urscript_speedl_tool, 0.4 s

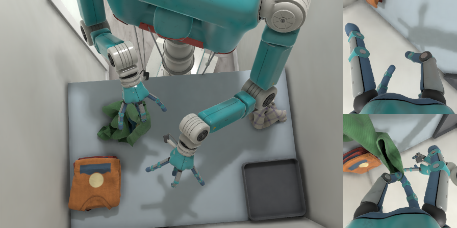R -92 889 105, 21 62 -75, 38 -76 -52, 0, tips 0 -2 123, 75 0 122, 0 5 124, -75 0 122. L 9 946 -93, -28 62 -74, 7 78 63, 34, tips 0 24 123, 92 0 112, 0 -24 123, -96 0 109. Base. Camera 1932, 0 99 13, 100 0 0

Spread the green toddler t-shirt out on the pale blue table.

speedl(in_tool([0.003, 0.001, -0.001, 0.00, 0.00, 0.00]), a=5) # right
rq_move(255) # right
set_thumb([0.000, 0.000, 0.000]) # right
set_index([0.000, 0.000, 0.000]) # right
set_middle([0.000, 0.000, 0.000]) # right
set_ring([0.000, 0.000, 0.000]) # right
speedl(in_tool([-0.005, 0.000, -0.003, 0.00, 0.00, 0.00]), a=5) # left
rq_move(185) # left
set_thumb([0.000, 0.000, 0.000]) # left
set_index([0.000, 0.000, 0.000]) # left
set_middle([0.000, 0.000, 0.000]) # left
set_ring([0.000, 0.000, 0.000]) # left
set_base([-0.022, -0.012, 0.232])
